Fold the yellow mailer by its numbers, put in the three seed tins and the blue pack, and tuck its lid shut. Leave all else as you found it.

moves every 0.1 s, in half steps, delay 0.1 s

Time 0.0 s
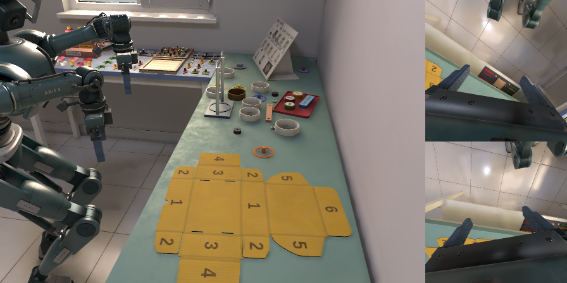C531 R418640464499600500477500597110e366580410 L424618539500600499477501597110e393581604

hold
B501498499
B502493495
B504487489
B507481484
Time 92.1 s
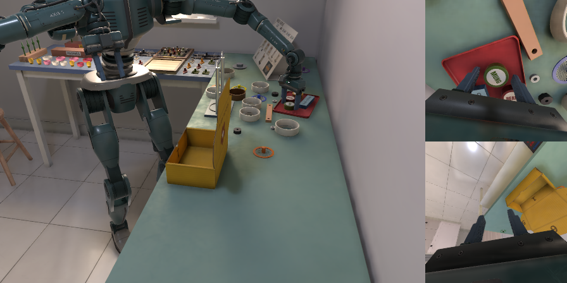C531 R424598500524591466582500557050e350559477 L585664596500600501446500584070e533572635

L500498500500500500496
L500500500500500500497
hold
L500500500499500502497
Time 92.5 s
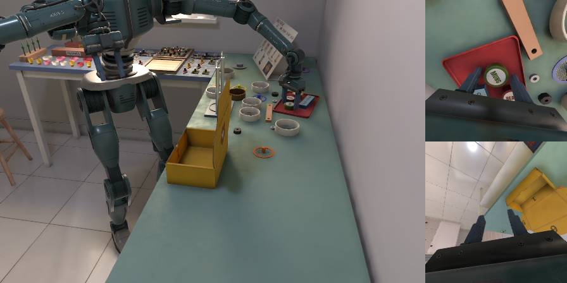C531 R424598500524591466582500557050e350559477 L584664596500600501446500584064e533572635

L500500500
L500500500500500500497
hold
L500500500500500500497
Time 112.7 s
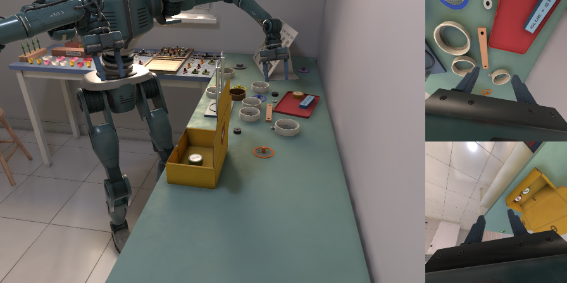C531 R424598500524591466582500557050e350560477 L571633594513592464595478476071e519555667

L581526588495438516500
L580526587495438516500
L580528587497438518500
L578534583497442518500
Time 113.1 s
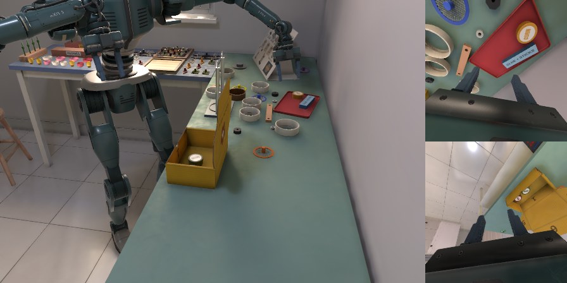C531 R424598500524591466582500557050e350560477 L588639613517593467597491524071e521557664

L564556567497452513500
L545570550500466507500
L523548525500482503500
L508518509
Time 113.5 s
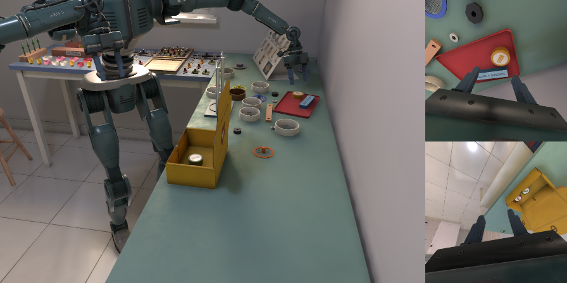C531 R424598500524591466582500557050e350560477 L600651626518594471584501554071e526564655

hold
hold
hold
L495528496
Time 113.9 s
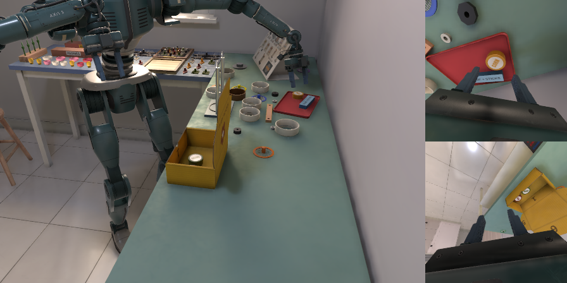C531 R424598500524591466582500557050e350560477 L601651627518594471584500554071e526564655

L492554494501502498500
L495558496
L498544499
L500524500
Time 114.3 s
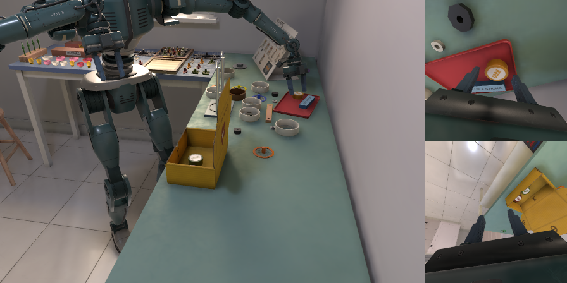C531 R424598500524591466582500557050e350560477 L600662626519594471584500554071e528570650

hold
hold
L500502500500500500497
hold
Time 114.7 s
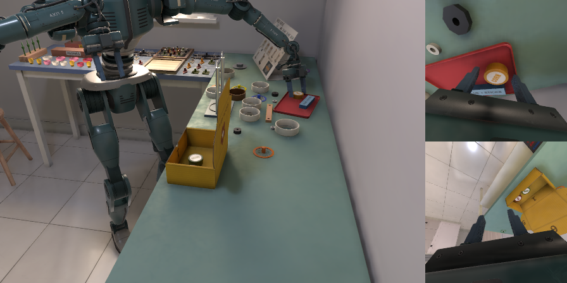C531 R424598500524591466582500557050e350560477 L600663626519594471584499554070e528570650

L498502499499500502497
hold
L498502499500500500497
hold
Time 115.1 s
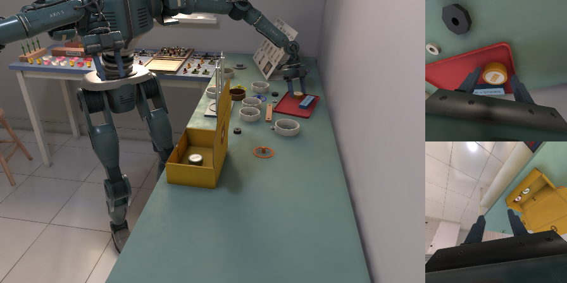C531 R424598500524591466582500557050e350560477 L600663626519594471584499554062e528570650

L498500499499500502497
hold
L498502499500500503497
hold
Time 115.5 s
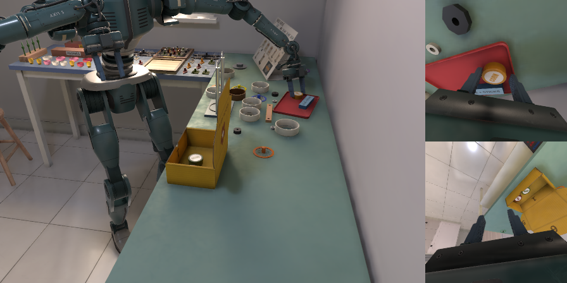C531 R424598500524591466582500557050e350560477 L600663626519594471584499554057e528570650

L498502499500500500497
hold
L498502499499500502497
hold
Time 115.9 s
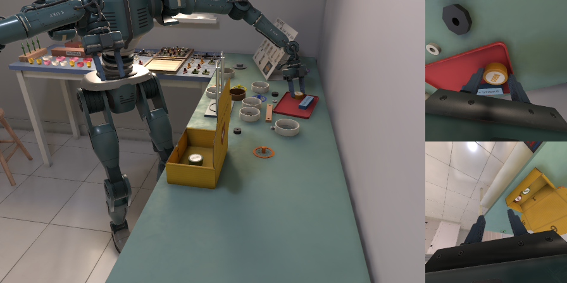C531 R424598500524591466582500557050e350560477 L600663626519594471584499554051e528570650

L498502499500500500497
hold
hold
hold
L501454498
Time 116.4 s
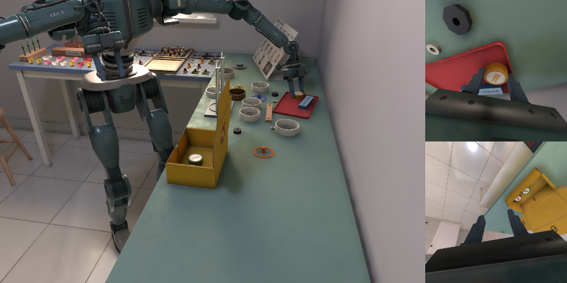C531 R424598500524591466582500557050e350560477 L600663626520594471584499554050e528570650

L498410496499502502500
L487392490500512500500
L470402474502526501500
L450426454502544501500
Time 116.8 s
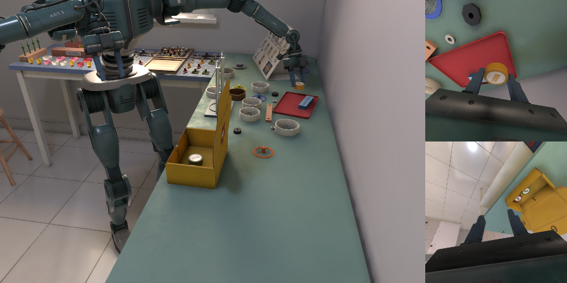C531 R424598500524591465582500557050e350560477 L598648625518594471586499551050e525562658

L432446440502560501500
L424456434502568501500
L423460433502570501500
L422460430502568501500
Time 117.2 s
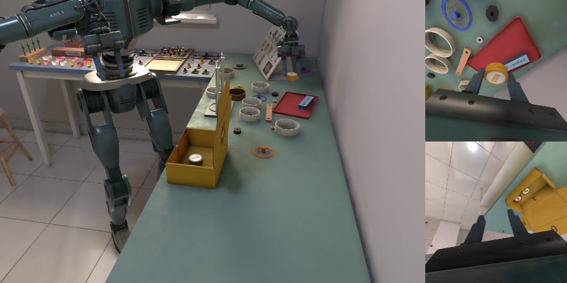C531 R424598500524591466582500557050e350560477 L585634613505595468599499511050e521557664

L422460430503568502500
L421460432503568502500
L421460432500568503500
L423460433500568503500
